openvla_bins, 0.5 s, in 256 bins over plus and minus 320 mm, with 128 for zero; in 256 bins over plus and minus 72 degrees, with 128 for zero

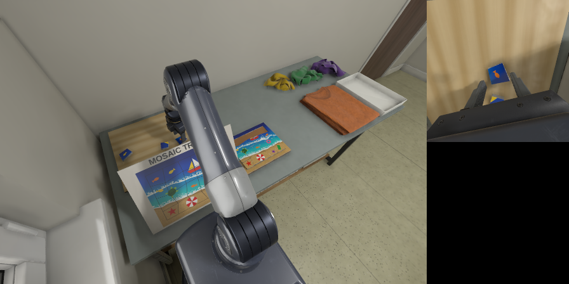R -172 -31 949, -1 60 80, 69 59 -43, 55. Base. Head -29 53. Camera 1590, 0 -60 -80

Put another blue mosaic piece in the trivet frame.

129 128 128 128 128 128 128 128 128 128 128 128
